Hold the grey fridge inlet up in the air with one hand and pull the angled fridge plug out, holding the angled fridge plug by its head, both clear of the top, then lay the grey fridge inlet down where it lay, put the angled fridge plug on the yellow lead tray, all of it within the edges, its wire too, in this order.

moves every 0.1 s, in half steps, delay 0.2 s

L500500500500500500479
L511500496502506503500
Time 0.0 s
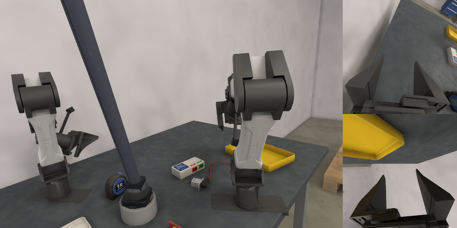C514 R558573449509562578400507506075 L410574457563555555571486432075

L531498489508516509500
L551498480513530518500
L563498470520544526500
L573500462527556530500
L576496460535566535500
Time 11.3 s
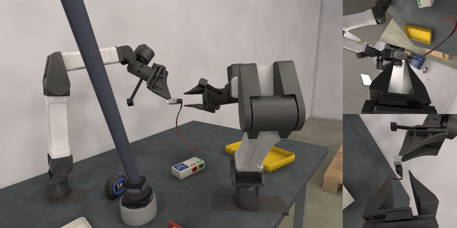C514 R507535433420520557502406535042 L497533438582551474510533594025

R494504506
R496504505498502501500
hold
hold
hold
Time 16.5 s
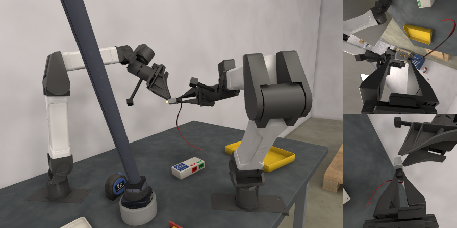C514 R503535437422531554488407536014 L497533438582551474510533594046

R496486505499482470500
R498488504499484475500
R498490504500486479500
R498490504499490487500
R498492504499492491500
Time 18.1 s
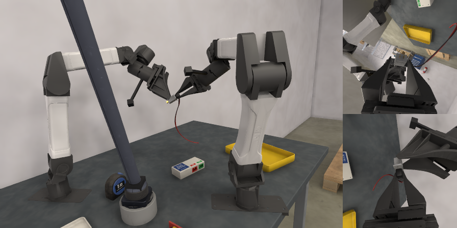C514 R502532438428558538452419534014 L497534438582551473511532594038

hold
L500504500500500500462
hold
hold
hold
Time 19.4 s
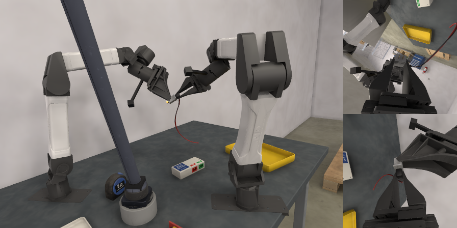C514 R503532438429558539452419534014 L497534438582551474510532594025

R527474535521516492500 L424572466468492549500
R533470541525518492500 L411580459463490556500
R535468544529518490500 L401586454460488563500
R540464548531520489500 L394590449458488566500
R541460550532522491500 L393590447456490567500
R524462533526514494500 L427558455467496547500
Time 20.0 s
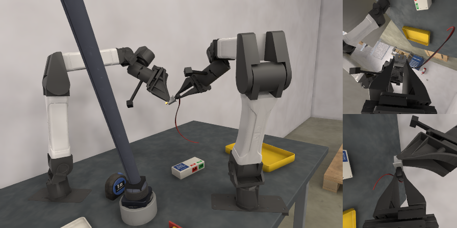C514 R504532440431560542450420533014 L493538438579556475505535593025

R506476515 L463524473484498523500
hold
L492498498
hold
hold
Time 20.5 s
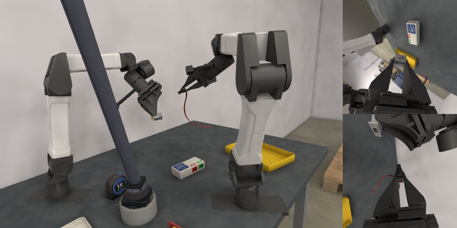C514 R509527445437556554450418528014 L482548431563570465490551585025

hold
hold
hold
hold
hold
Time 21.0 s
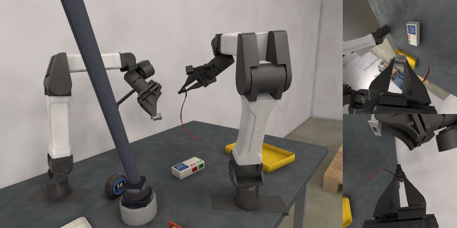C514 R509527445437556554450418528014 L481548431562570465490552585025

hold
hold
hold
hold
hold
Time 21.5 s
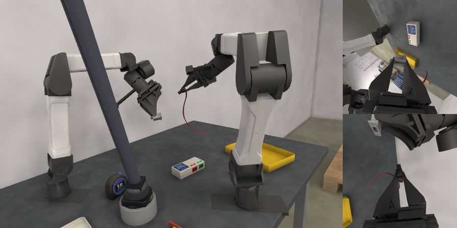C514 R509527445437556554450418528014 L481548431562570465490552585025

hold
hold
hold
hold
hold
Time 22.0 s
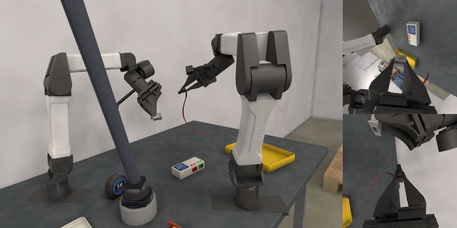C514 R509527445437556554450418528014 L481548431562570465490552585025

hold
hold
hold
hold
hold
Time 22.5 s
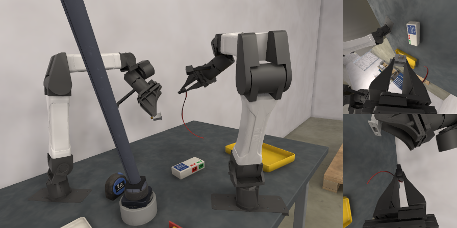C514 R509527445437556554450418528014 L481548431562570465490552585025

hold
hold
hold
hold
hold
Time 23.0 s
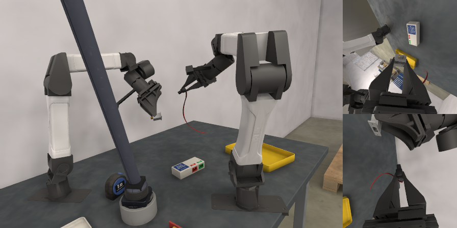C514 R509527445437556554450418528014 L481548431562570465490552585025

hold
hold
hold
hold
hold
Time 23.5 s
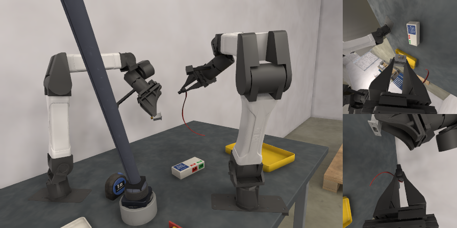C514 R509527445437556554450418528014 L481548431562570465490552585025

hold
hold
hold
hold
R501496506
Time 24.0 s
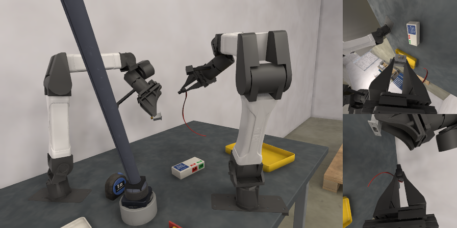C514 R509527445437556554450418528014 L481548431562570465490552585025

hold
hold
hold
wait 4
R520496502503510498500 L511512487505506501500
R541496495502520496500 L527528470514514504500
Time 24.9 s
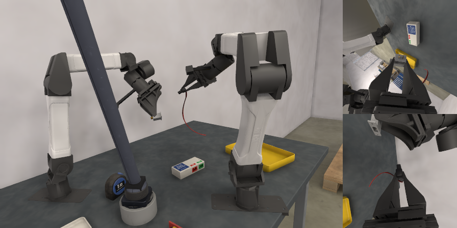C514 R509527445437556554450418528014 L481548431562570465490552585025

R561498485501530495500 L542546452521524504500
R576500479500536493500 L555560440525530504500
R587502475498542492500 L565572432528534504500
R588502472495544491500 L568576430533536504500
R591504470495546491500 L569578427533538501500
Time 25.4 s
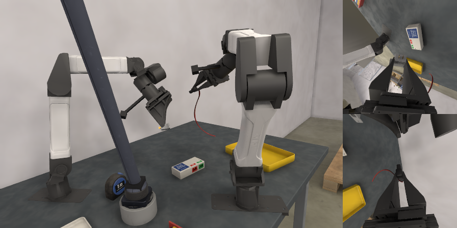C514 R522527442453559566454420538014 L490558421555576466504538592025

R593504469495544491500 L569578427532538500500
R594502466495544491500 L565580432531536498500
R589500466493542492500 L560582440529534497500
R580498470496538493500 L543582454524530498500
R571498475497534495500 L527580470520524498500
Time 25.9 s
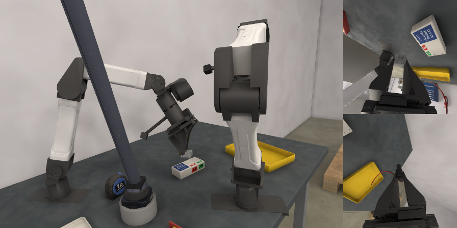C514 R545529435486565575467426558014 L507576404545585473533512593025

R553498480497526495500 L514572485513518499500
R538496485498518497500 L509562495511512498500
R524496490499510498500 L505550497506508499500
R516498495501506497500 L502540499504506500500
R509498499 L502528499504504500500
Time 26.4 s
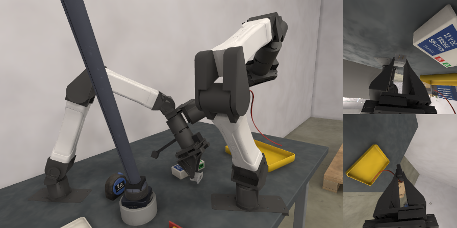C514 R559529429506568573480429568014 L513593399543587477548499588025

L501518497503504501500
R503498501500500500500 L501510497
hold
R501496502 L500506500
hold
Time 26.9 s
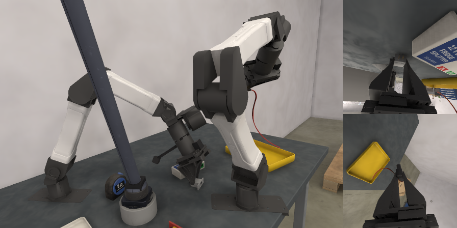C514 R560529429508568573481430568014 L513597399542588478551497586025

hold
hold
R501496502502500499500
hold
hold
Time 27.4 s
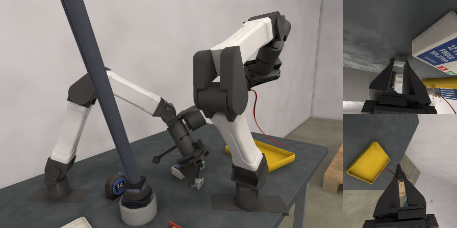C514 R560529429508568573481430568014 L513597399543588478551497586025

hold
hold
hold
hold
hold
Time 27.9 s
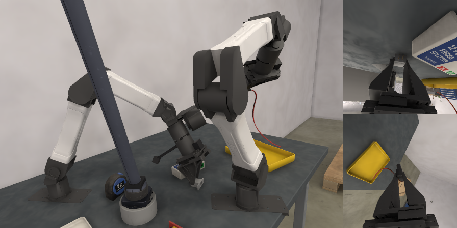C514 R560529429508568573481430568014 L513597399543588478551497586025

hold
hold
hold
hold
hold
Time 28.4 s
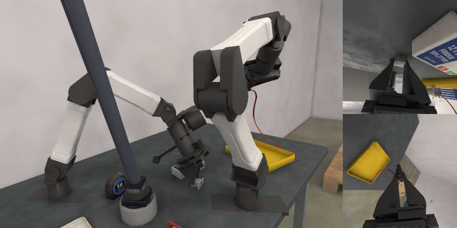C514 R560529429508568573481430568014 L513597399543588478551497586025

hold
hold
hold
hold
L502506499500500500525
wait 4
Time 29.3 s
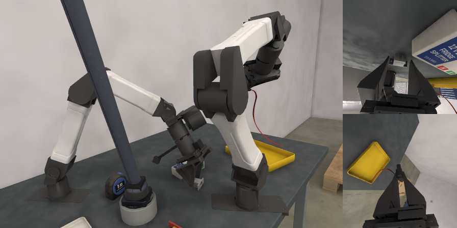C514 R560529429508568573481430568014 L513597399543588478550497586050

hold
R493518500501498506500 L496496500
R485544497501494513500 L494484501
R479570496503484517500 L489466502
R481582495506474518500 L487448505502500499500
R489586493509466511500 L481436516503496494500
R495584491509462504500 L470432527507490492500
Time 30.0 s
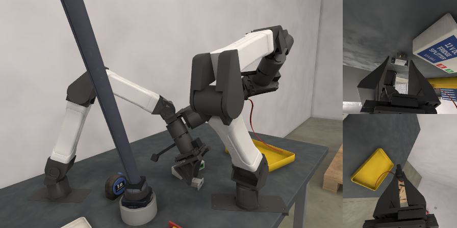C514 R557539428497568574482427566014 L511594400541588478550498586050

R502574492511460498500 L452438540510484489500
R507566492509460495500 L439448547510478489500
R512558493508460493500 L433456548510476489500
R514556492507458492500 L437458546510476489500
R517550493506460490500 L446466538510478489500
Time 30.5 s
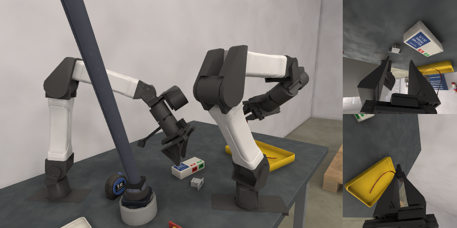C514 R557557427472562573464423552014 L501580408550586489539488591050

R518544492505460488500 L457474530508484493500
R519538493505460485500 L473486518504490495500
R523534496505462485500
R525532495504462484500
R527532496503462485500
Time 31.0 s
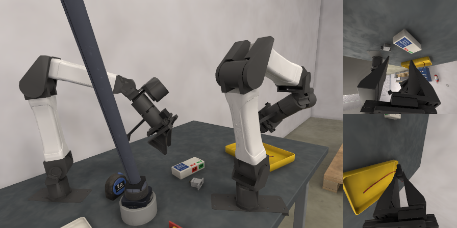C514 R561569425454563562441425532014 L491573415557582502526480595050

R527532496503460485500
R527530496502462483500
R527528496502462483500
R529528495502462483500
R529530495502462483500
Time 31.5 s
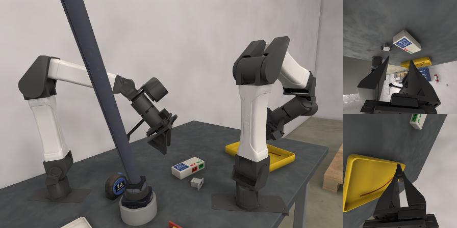C514 R568576423444569547425434508014 L491573415557582502526481595050

R529530495501462481500
R530528496501462481500
R530528496500462484500
R527524496500466484500
R523520496499470487500
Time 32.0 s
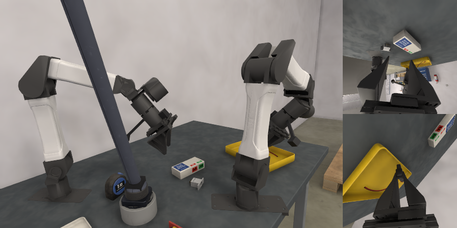C514 R575584422443577529418446481014 L491573415557582502526481595050

R520514498500478488500
R514512501499484491500
R509508499500490496500
hold
hold
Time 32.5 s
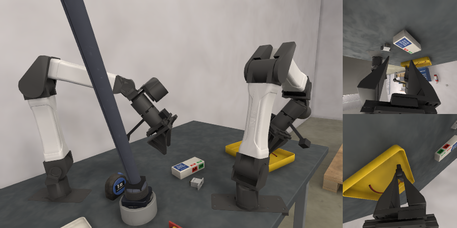C514 R580588421446582517419454465014 L491573415557582502526481595050

R501500502499498498500
hold
hold
R497518502497498499500
R494534501496498500500
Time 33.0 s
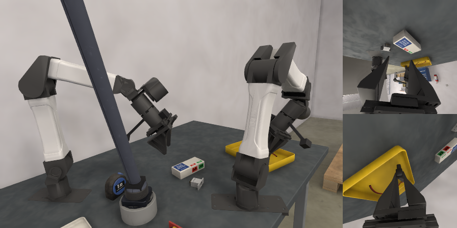C514 R580588421446583516419454463014 L491573415557582502526481595050

R493536500496498500500
R496526498
R499516498
R500510500498500501500
hold
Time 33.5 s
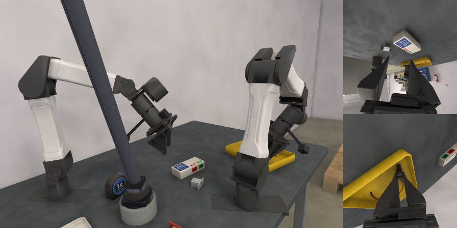C514 R579594421446583514419454463014 L491573415557582502526481595050

hold
R499506498498500501516
hold
hold
hold
R502500499
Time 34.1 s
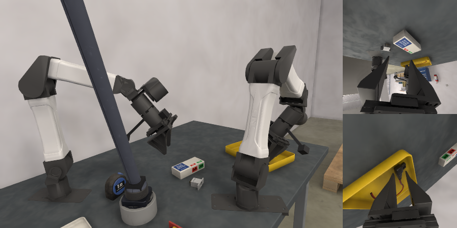C514 R579594421446583514419454464030 L491573415557582502526481595050

R503490498
R505472501499498498500
R507456508500498493500
R508446521506498483500
R499442538509496472500
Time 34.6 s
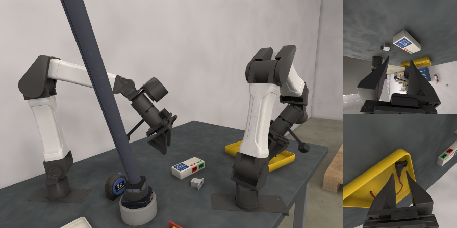C514 R579592421446583513420453464030 L491573415557582502526481595050

R490444550513496467520
R484448556517498465500
R485454553519500468500
R485456553522500471500
R485460546521500476500
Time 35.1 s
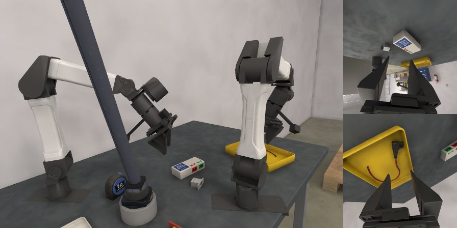C514 R579579430465592519413475459050 L491573415557582502526481595050

R485466539518500483500
R489478525512502488500
hold
hold
R498498501
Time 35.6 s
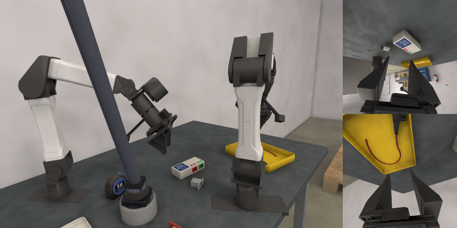C514 R575571440482593533410498457050 L491573415557582502526481595050

hold
hold
hold
hold
hold
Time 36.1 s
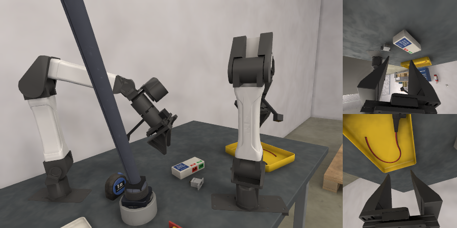C514 R575571441482592534410498457050 L491573415557582502526481595050

hold
hold
hold
hold
hold
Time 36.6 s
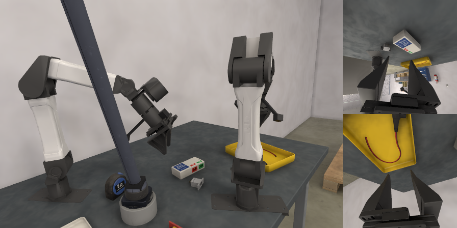C514 R575571441482592534410498457050 L491573415557582502526481595050

done
